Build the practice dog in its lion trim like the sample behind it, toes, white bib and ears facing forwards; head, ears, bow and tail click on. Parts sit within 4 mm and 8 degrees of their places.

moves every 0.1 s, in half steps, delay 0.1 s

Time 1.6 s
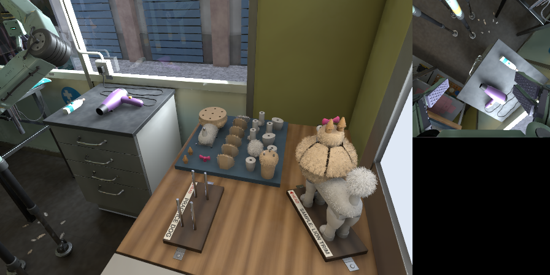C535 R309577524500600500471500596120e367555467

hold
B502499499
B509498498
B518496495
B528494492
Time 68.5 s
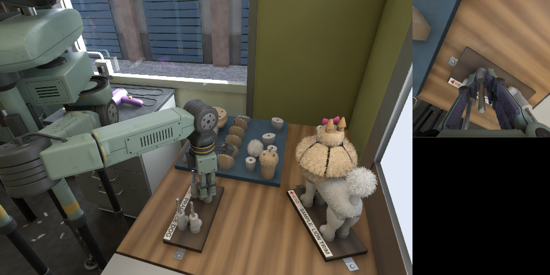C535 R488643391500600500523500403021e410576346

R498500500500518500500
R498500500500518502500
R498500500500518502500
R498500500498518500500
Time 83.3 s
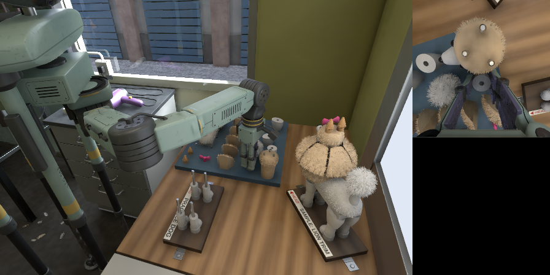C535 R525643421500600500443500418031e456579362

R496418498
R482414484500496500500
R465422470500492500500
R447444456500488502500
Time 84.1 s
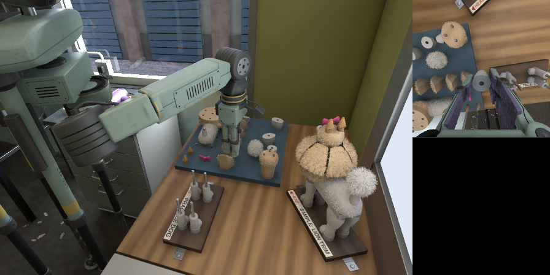C535 R508617407501600500455500411031e437568355

R427484437500482502500e415512470
R432486442500486502500e420512477
R441490449500488502500
R463506468500490502500
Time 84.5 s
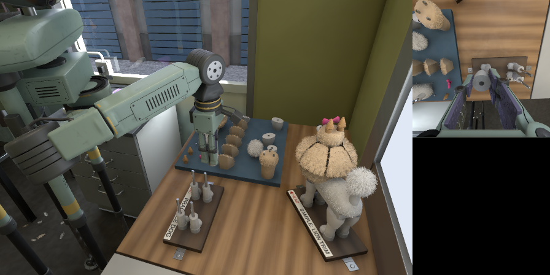C535 R492614394501600500465500406031e418572348

R482520484
R493518493
hold
hold
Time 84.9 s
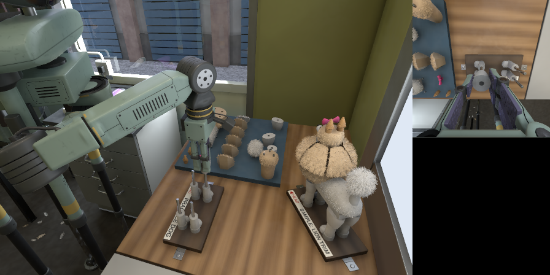C535 R488616390500600500469500405031e412575346

hold
R500506500
R498512500500498502500
R498516500
R500514502
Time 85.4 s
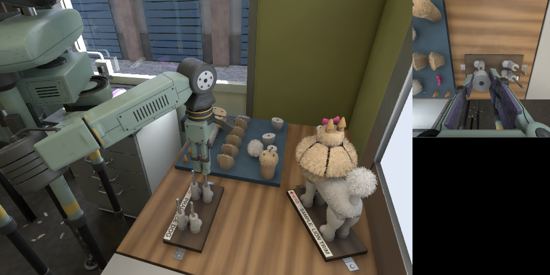C535 R488618390500600500469500405031e412575346

hold
R500502500
hold
hold
R500514500
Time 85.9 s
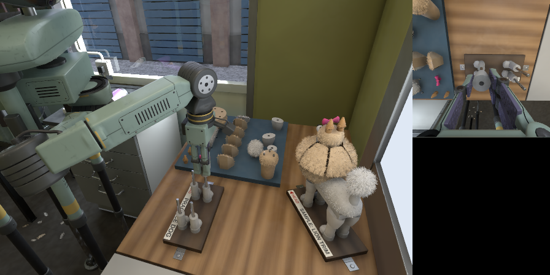C535 R488620391499600500469500405031e412576346

R500530500
R500544500
R500548500
R500542500
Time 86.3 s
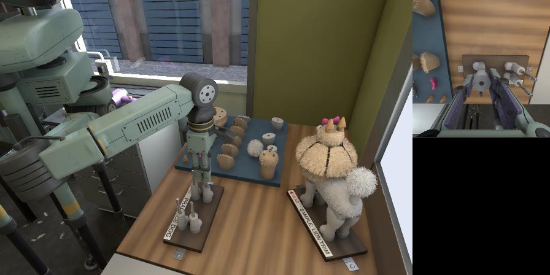C535 R488627391499600500469500405031e412579345

R500530500
R500514500
R500504500
hold
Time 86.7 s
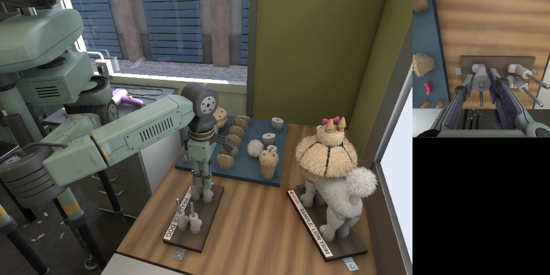C535 R488632391499600500469500405031e412582345

hold
R500500500500500500510
hold
hold
hold
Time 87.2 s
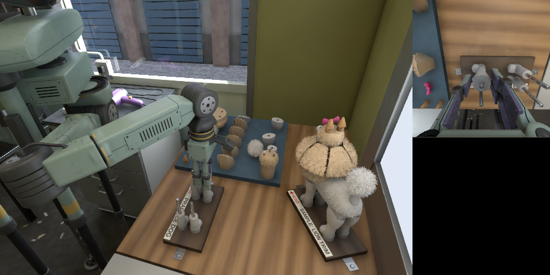C535 R488632391499600500469500405041e411582345

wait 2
R500480500
R502456502
R517436514500494498500
R537434528500486500508
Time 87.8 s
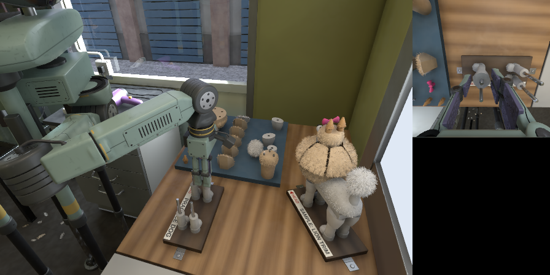C535 R488627391500600500469500405041e412580345

R561456549500476500500
R577486563500468500500
R585504568500466500500
R587508570500466500500
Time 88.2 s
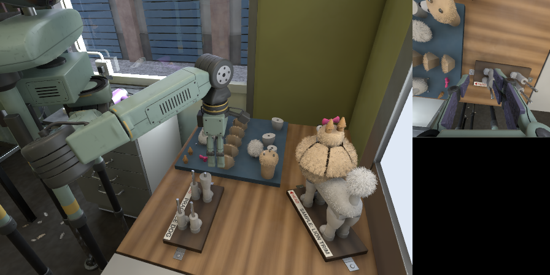C535 R500618400500600500485500401049e427574350

R585508570500466498500
R585510568500466498500
R585510568500468498500
R587510570500466498500
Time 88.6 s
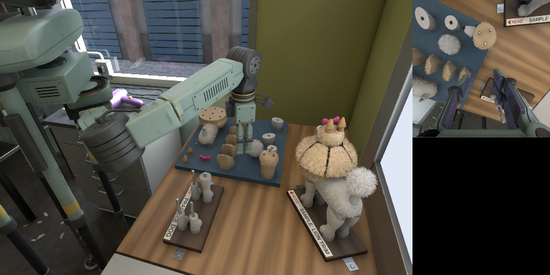C535 R519620415499600500511500401049e450575359

R583514566500468498500
R574518557500472498500
R555520545500478498500
R539522531500484498500
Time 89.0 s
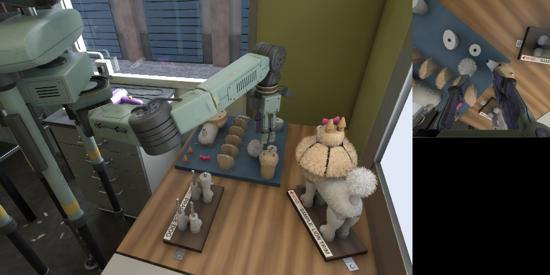C535 R536622429499600500534501406049e467577373

R531534524500486498500
R530546524500488498500
R522550517500492498500
R509544507
